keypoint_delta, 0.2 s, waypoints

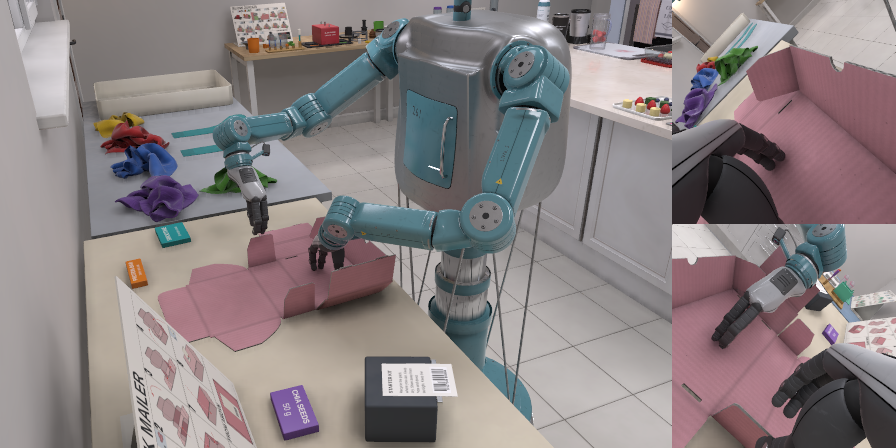R -208 615 1265, -4 100 -2, 43 0 -90, 31, tips 16 24 124, 22 70 126, 4 70 125. L -40 703 1170, -3 100 1, 44 2 -90, 95, tips 15 7 124, 21 -103 125, 4 -104 125. Base. Camera 718, -1 44 90, 100 3 0

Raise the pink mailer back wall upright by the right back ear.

R498512498502500495498500503t500502500i500497500m500498500 L500517503509492491514507483t500499500i500500500m500504503 B500500500
